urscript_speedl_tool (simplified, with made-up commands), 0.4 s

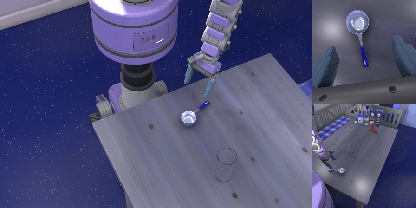R 153 1365 1092, -25 93 -28, -75 -1 66, 84. Camera 2260, 0 80 60, 100 0 0

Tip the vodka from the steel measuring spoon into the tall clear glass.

speedl(in_tool([-0.081, -0.022, 0.105, -0.01, 0.00, 0.00]), a=5)
rq_move(65)
